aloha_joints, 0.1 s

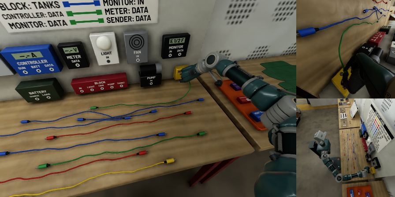R joints 71 57 -68 66 99 -53 -117, 706 -379 63, 75 -24 -62, -4 91 -40, 3, tips 17 34 106, 18 58 109, 6 46 62, -10 44 55, -22 42 51. Torso joints 656. Base. Head -12 45. Camera 133 -22 520, 69 -14 -71, -21 -98 0
[1.237, 0.993, -1.188, 1.156, 1.724, -0.930, -2.048, 0.03, 0.017, 0.034, 0.106, 0.018, 0.058, 0.109, 0.006, 0.046, 0.062, -0.010, 0.044, 0.055, -0.022, 0.042, 0.051, 0.656, 0.000, 0.000, 0.000, -0.210, 0.784]

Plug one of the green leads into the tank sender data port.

[1.207, 0.966, -1.187, 1.114, 1.718, -0.902, -2.071, 0.00, 0.018, 0.045, 0.100, 0.020, 0.046, 0.101, 0.006, 0.046, 0.062, -0.011, 0.044, 0.055, -0.022, 0.042, 0.051, 0.656, 0.000, 0.000, 0.000, -0.210, 0.784]
